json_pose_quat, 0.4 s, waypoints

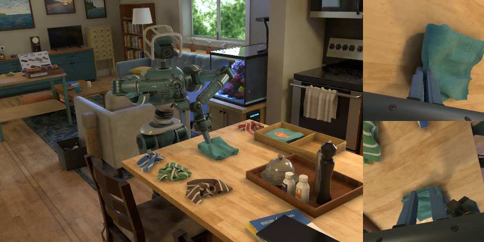R 475 -182 204, 3 10 -99, -97 24 -1, 22. L 466 -11 42, 35 11 -93, 93 3 36, 4. Base. Camera 1938 -1211 843, -77 54 -33, 58 81 -5
{"right": {"position": [0.475, -0.182, 0.204], "rotation": [0.043, -0.614, 0.787, 0.029], "gripper": 0.022}, "left": {"position": [0.466, -0.011, 0.042], "rotation": [0.090, 0.676, 0.712, 0.164], "gripper": 0.004}, "base": [0.000, 0.000, 0.000]}

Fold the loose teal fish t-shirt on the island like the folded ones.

{"left": {"position": [0.475, -0.010, 0.078], "rotation": [0.071, 0.681, 0.713, 0.151], "gripper": 0.000}}
